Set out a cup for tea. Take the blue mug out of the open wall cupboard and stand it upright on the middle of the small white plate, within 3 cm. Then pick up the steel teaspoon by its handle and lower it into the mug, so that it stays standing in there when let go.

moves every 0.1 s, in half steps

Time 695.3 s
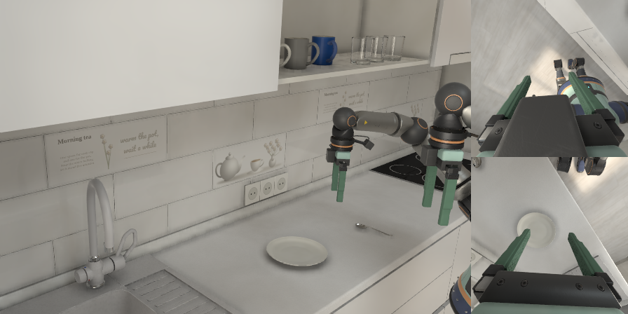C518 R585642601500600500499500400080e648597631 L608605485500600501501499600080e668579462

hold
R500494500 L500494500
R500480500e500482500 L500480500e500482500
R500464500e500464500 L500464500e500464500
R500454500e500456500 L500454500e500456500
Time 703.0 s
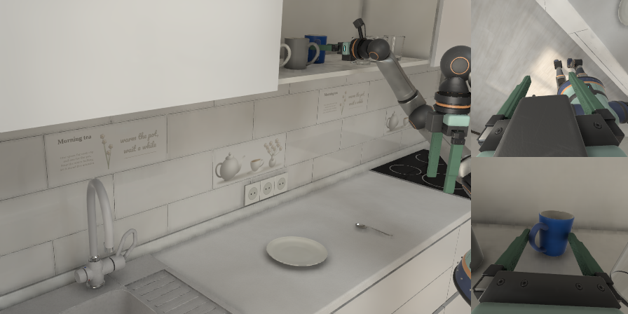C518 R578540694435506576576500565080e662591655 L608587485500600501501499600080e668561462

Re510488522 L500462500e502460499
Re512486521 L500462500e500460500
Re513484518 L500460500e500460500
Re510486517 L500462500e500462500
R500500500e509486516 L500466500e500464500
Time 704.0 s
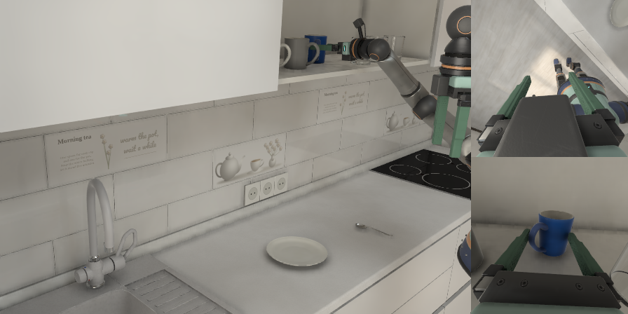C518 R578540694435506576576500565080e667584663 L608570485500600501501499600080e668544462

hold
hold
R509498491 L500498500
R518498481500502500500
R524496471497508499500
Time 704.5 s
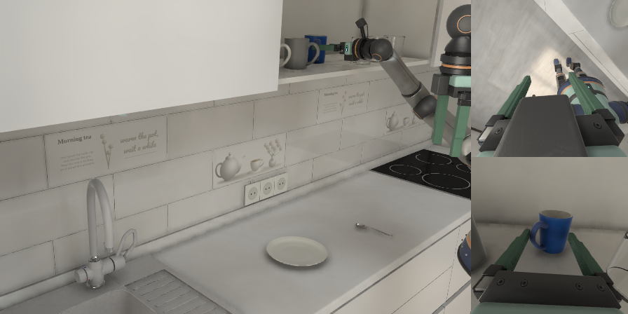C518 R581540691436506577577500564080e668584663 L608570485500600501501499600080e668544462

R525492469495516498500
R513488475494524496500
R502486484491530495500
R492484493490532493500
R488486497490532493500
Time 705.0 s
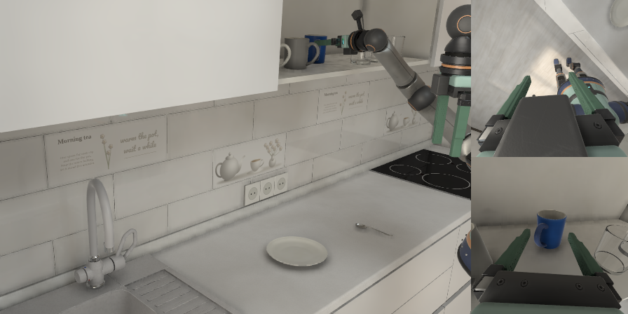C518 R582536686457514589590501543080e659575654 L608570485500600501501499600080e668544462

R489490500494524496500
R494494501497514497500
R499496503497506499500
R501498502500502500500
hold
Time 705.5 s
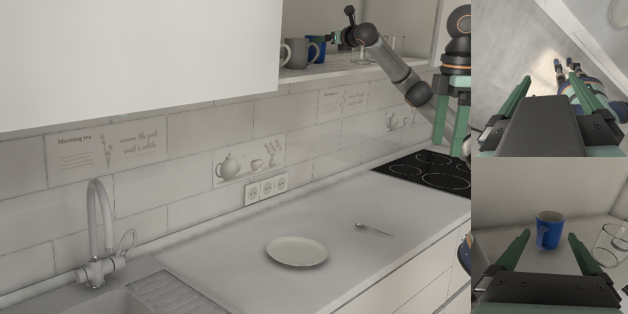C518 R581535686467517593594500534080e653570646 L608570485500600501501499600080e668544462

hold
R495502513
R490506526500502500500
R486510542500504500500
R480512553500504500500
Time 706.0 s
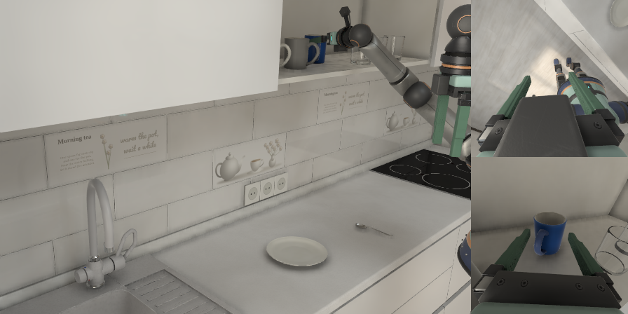C518 R579536692468517593595500532080e652571646 L608570485500600501501499600080e668544462

R481510555
R485508549501502502500
R489506538
R489506529500500500500
R492504521
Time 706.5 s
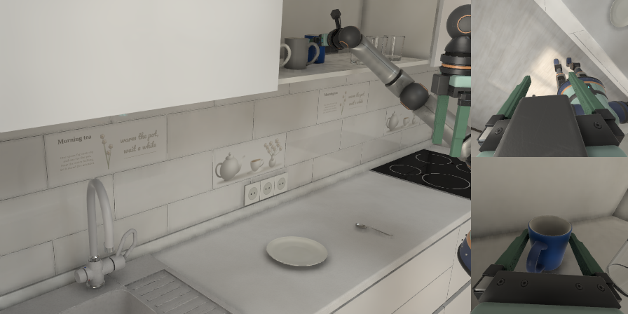C518 R575538704470518594595500531080e649572644 L608570485500600501501499600080e668544462

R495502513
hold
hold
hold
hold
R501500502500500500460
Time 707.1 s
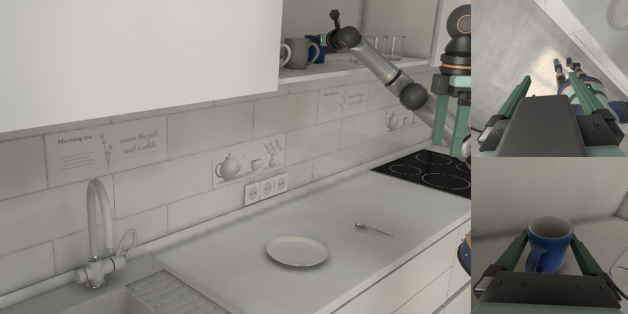C518 R575539705470517594595500531080e649572644 L608570485500600501501499600080e668544462

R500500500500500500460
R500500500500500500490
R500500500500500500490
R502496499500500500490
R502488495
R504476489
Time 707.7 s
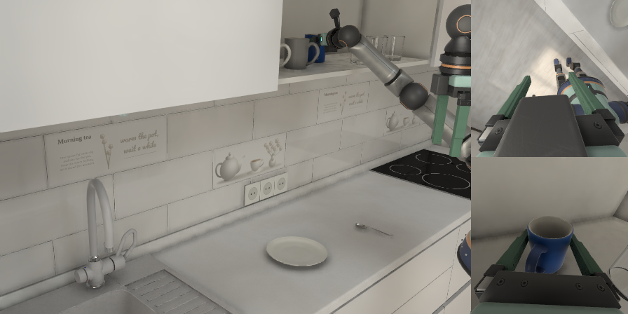C518 R575537705470518594595500531078e648572643 L608570485500600501501499600080e668544462

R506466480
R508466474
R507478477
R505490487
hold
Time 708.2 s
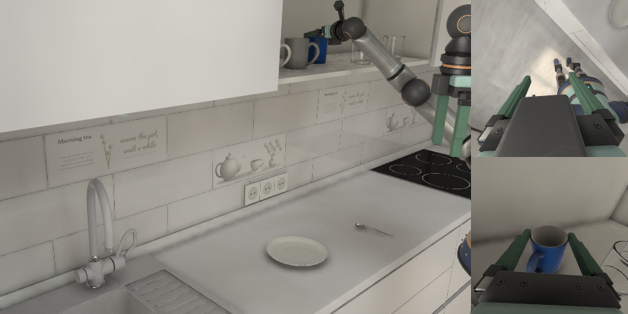C518 R576531700470517594595500531079e648568639 L608570485500600501501499600080e668544462

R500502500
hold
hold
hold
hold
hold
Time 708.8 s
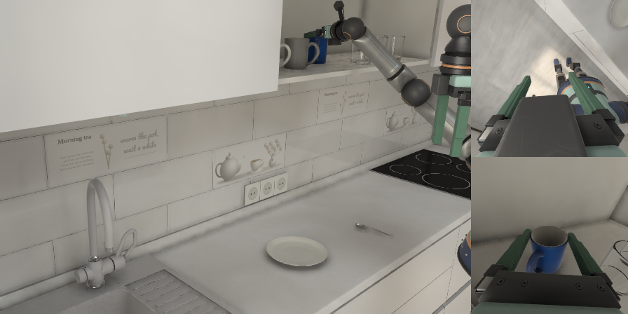C518 R576532700470517594595500531078e648568639 L608570485500600501501499600080e668544462

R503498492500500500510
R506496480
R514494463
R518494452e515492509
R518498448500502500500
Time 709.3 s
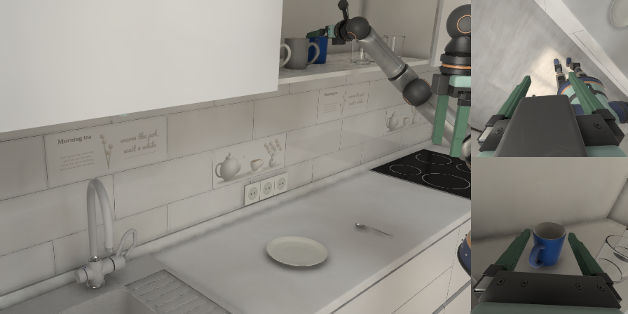C518 R579531693469517594595501531080e650568641 L608570485500600501501499600080e668544462

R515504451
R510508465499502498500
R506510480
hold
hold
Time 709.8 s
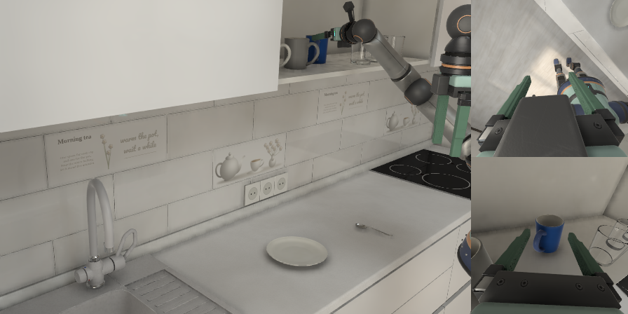C518 R581532685471517594596500530080e651568642 L608570485500600501501499600080e668544462

R500500500
hold
R498500501
R496502511
R493506523500502500500
R488510541
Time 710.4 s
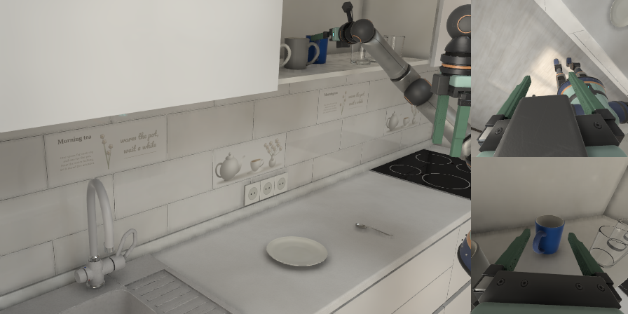C518 R581532686471518594596500529080e651568642 L608570485500600501501499600080e668544462

R482510552
R483508554
R486508546
R488506536
R491504528
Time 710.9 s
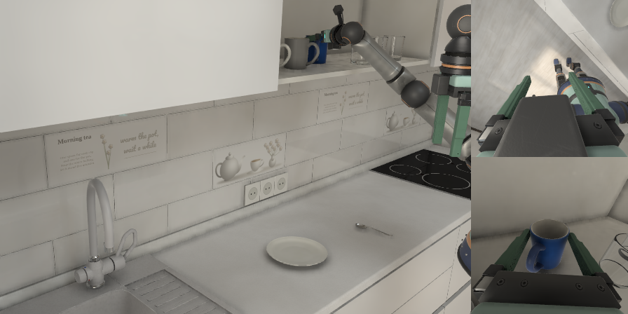C518 R577535700472518594596500529080e648570641 L608570485500600501501499600080e668544462

R493502519
R497502512
R498502505
hold
hold
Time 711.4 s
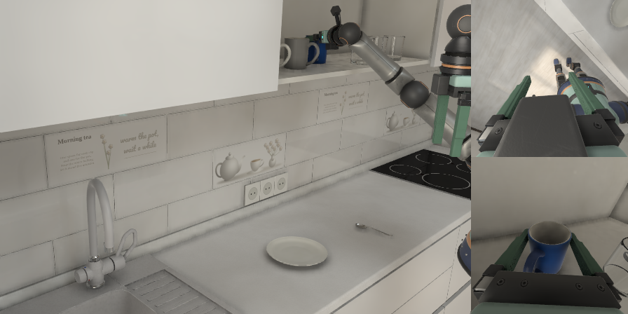C518 R576536703472517594596500529080e648570641 L608570485500600501501499600080e668544462

hold
R500500500500502500460
R500500500500502500460
R499500498500500500460
R499500498500500500490
R499494498500500500490
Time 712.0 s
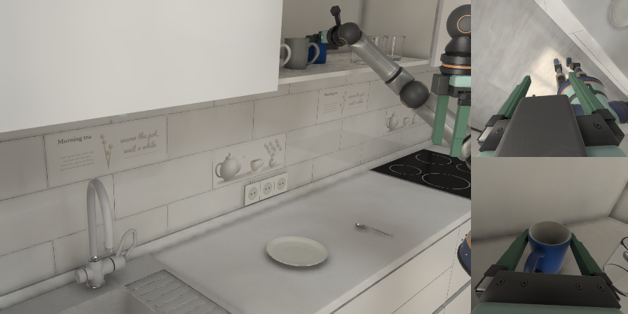C518 R576536703472518595596500528078e647570640 L608570485500600501501499600080e668544462

R500488496500500500490
R503476488
R508468479
R509468476
R508476479
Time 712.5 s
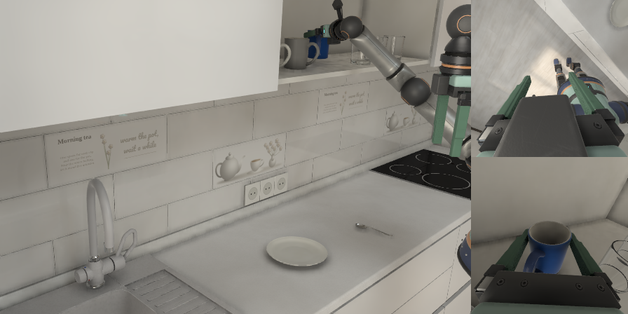C518 R577530699472518594596500528078e646566635 L608570485500600501501499600080e668544462

R504488485
R501494493
hold
hold
hold
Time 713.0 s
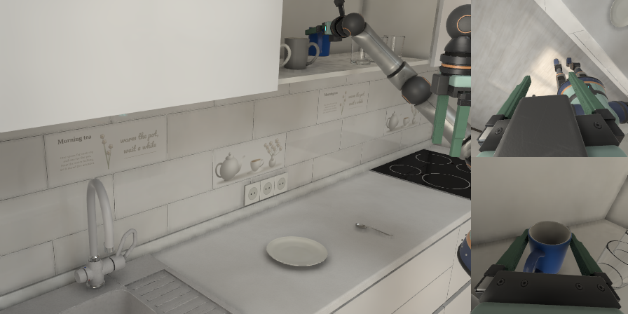C518 R577528698473518595596500528078e646565634 L608570485500600501501499600080e668544462

R506500484
R512500464
R521498435
R528498413e518496516
R532498400e516492506
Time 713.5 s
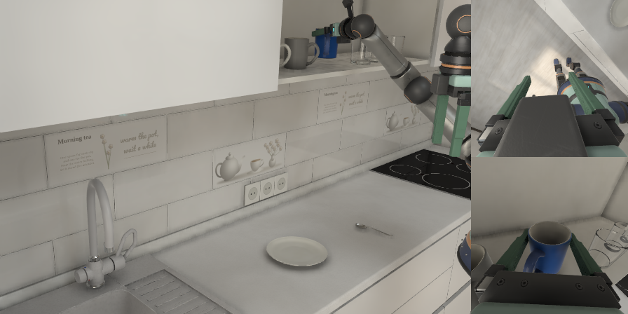C518 R582529682472517594596500528078e649566638 L608570485500600501501499600080e668544462

R534500397500500500500e509488496
R534500395e504484485
R532498391e505476476
R527500404500498500500e525458473
R522502418500494500500e545446473
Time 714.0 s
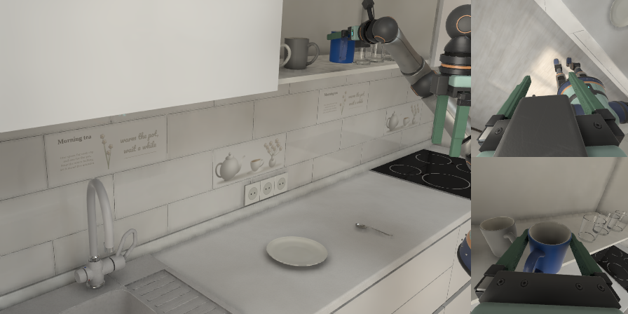C518 R589529655470517594595500530078e653559635 L608570485500600501501499600080e668544462

R522508431500492500500e550450475
R517524420498480501500e547466492
R509544404497464499500e536486512
R498566404499454498500e523508531
R488582411500450500500e508524542
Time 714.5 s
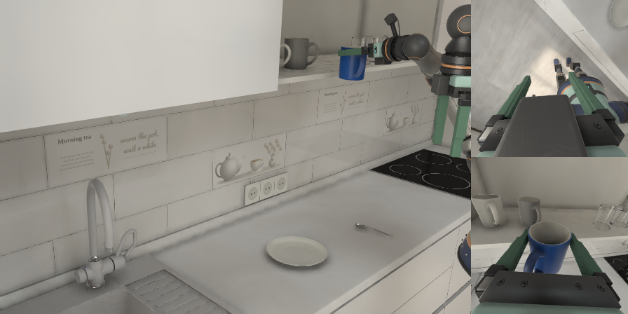C518 R591541631444517581582500557078e664553635 L608570484500600501501499600080e668544462

R480594421500448500500e500534548
R474600428499448498500
R469604437499448498500
R466608445500448500500
R466612454500448500500
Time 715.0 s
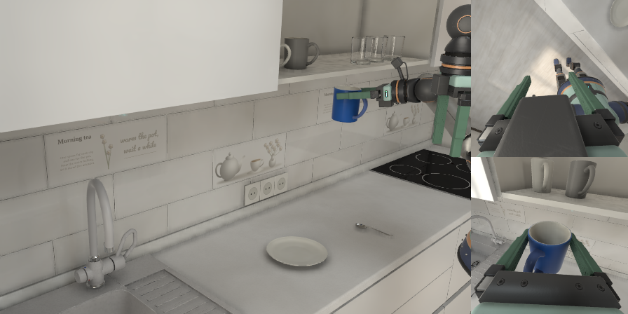C518 R583570613412516545545500589078e663566650 L608570485500600501501499600080e668544462

R465612461499448498500e510576561
R464612468499448498500e520586563
R463612473500448500500e527594560
R465616481500450500500e535596554
R466616487500454500500e536588541
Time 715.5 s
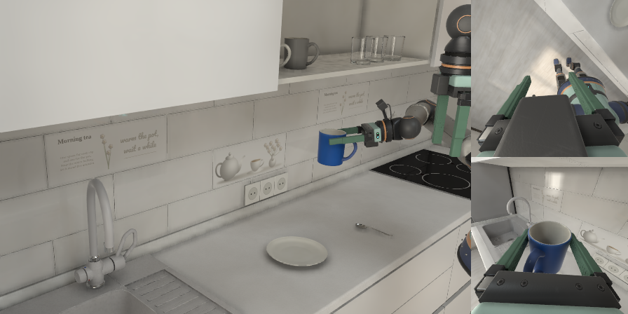C518 R573601605402517499499500600078e668589665 L608570485500600501501499600080e668544462

R465616496503466501500e526568528
R465618505503478501500
R464618512502488499500
R464618518
R466618522
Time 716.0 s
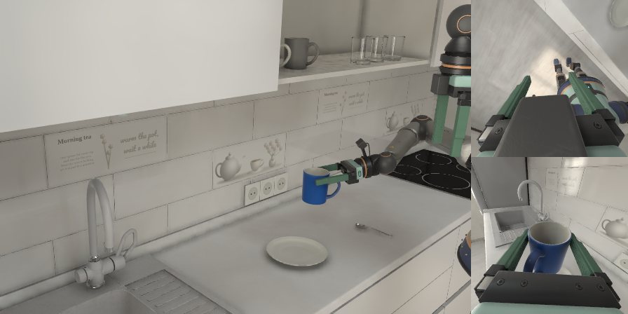C518 R564634607403517484484500599078e669604668 L608570485500600501501499600080e668544462

R468618526
R473614528e466532487
R476616529
R480610524
R487606519
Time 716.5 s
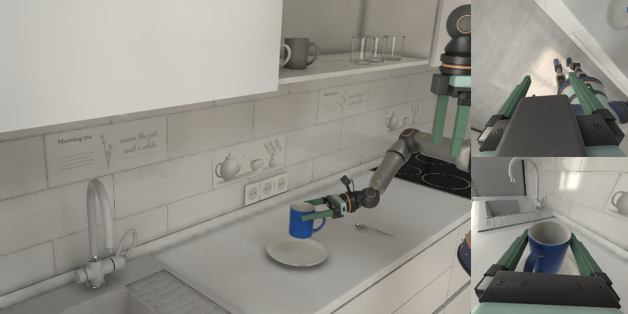C518 R558665614403517484484499599078e660614665 L608570485500600501501499600080e668544462

R493582514
R497552508
R499522503
hold
R500498500
hold
R500498500498500501500
